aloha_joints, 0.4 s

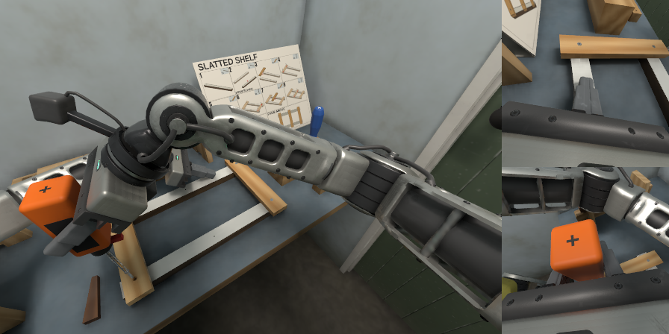R joints 67 0 -67 102 -94 63 -17, 278 218 224, -27 77 -58, 94 33 0, 42. L joints 58 37 -71 72 -63 47 -67, 558 84 37, 21 -80 -56, -97 -25 0, 0. Torso joints 378. Base. Camera 123 -5 457, 74 -5 -68, -6 -100 0
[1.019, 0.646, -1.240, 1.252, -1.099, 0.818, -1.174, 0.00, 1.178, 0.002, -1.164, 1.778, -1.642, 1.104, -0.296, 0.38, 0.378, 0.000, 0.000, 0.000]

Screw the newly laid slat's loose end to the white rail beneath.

[1.019, 0.644, -1.247, 1.249, -1.104, 0.820, -1.169, 0.00, 1.162, 0.007, -1.177, 1.775, -1.649, 1.093, -0.310, 0.01, 0.378, 0.000, 0.000, 0.000]
